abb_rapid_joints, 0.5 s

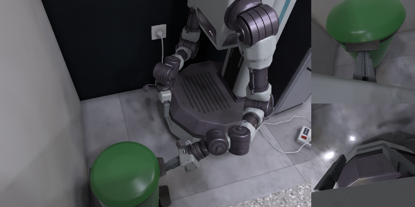R joints 2 0 -48 107 5 -109 43, 306 28 244, 0 0 -100, 0 -100 0, 104. L joints -19 7 44 116 -54 -29 4, 421 391 331, 86 -2 -52, -24 -91 -35, 0. Torso joints 259. Camera 538 751 1157, -17 -62 -76, -96 27 -1
T_ROB_R: MoveAbsJ [2.5,-0.3,-47.8,106.5,5.0,-108.5,43.0], vmax, fine, tool0;
T_ROB_R: g_MoveTo 104.0;
T_ROB_L: MoveAbsJ [-18.6,7.3,43.9,115.8,-54.3,-28.7,3.8], vmax, fine, tool0;
T_ROB_L: g_MoveTo 0.0;
Set_torso [259.1];

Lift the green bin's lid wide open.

T_ROB_R: MoveAbsJ [2.4,-0.3,-47.8,106.5,5.0,-108.4,43.0], vmax, fine, tool0;
T_ROB_L: MoveAbsJ [-17.2,14.7,44.7,125.4,-61.8,-31.6,20.7], vmax, fine, tool0;
